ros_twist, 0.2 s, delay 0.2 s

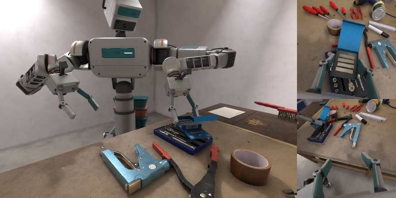R 573 -4 123, 27 70 -66, 93 -36 0, 100. L 535 391 94, 64 22 -73, 33 -94 0, 77. Camera 1098 307 306, -96 -11 -24, -12 99 0

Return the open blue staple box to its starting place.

right_twist: {linear: {x: 0.000, y: 0.000, z: 0.000}, angular: {x: 0.00, y: 0.00, z: 0.00}}
right_gripper: {position: 0.100}
left_twist: {linear: {x: -0.019, y: 0.198, z: 0.002}, angular: {x: -0.02, y: -0.03, z: 0.93}}
left_gripper: {position: 0.075}
